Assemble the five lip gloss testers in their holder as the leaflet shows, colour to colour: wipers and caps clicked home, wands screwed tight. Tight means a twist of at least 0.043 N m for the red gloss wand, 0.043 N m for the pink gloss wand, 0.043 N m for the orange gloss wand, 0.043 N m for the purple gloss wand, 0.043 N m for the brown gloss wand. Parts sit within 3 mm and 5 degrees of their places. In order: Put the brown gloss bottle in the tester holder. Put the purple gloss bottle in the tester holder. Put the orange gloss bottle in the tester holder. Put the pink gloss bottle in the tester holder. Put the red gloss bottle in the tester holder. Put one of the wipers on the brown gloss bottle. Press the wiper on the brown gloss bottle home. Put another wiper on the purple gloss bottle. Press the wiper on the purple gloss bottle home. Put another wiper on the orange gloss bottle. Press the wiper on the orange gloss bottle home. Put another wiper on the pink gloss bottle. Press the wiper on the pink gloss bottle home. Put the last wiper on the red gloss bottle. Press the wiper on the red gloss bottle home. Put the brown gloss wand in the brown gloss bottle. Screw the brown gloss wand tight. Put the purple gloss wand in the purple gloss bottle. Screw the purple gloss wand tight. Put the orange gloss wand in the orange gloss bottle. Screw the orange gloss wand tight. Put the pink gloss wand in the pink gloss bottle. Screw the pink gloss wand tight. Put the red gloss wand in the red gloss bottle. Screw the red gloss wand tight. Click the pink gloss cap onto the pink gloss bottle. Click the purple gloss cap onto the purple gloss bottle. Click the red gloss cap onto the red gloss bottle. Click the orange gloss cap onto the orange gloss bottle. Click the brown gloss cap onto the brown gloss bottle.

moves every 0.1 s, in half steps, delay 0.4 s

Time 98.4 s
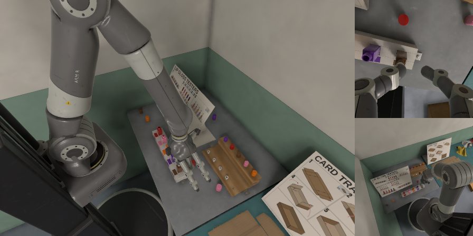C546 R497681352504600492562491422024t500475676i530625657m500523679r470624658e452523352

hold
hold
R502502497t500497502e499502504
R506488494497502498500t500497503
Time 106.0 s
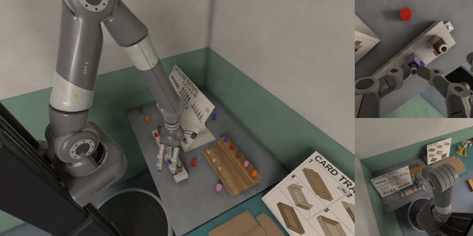C546 R487685371498600493472493404011t500482676i530595676m500516678r470595676e449526367

R497478486i500519488r500519488
R494486477i500515489r500515489
R492496473i500511492r500511492
R494504477i500507494r500507494
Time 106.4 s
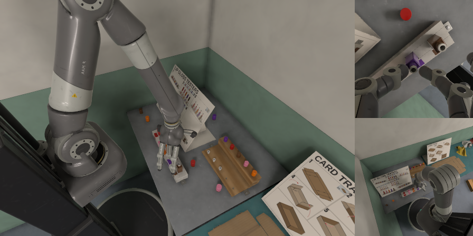C546 R486682371498600493472493404021t500477676i530603672m500521678r470603672e446524365

R497510486i500503497r500504497
R499514494i500502498
R498514499i500503497
R498518499
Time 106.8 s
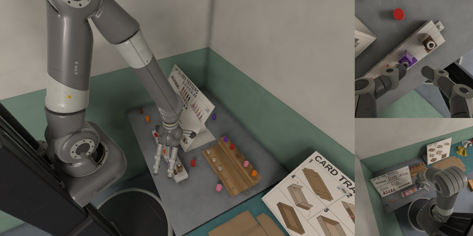C546 R485680366498600493472493404025t500475676i530623659m500523678r470622659e444522361

R498518499t500498501i500505496
R497518498t500496502i500505496
Rt500495503
Rt500494503
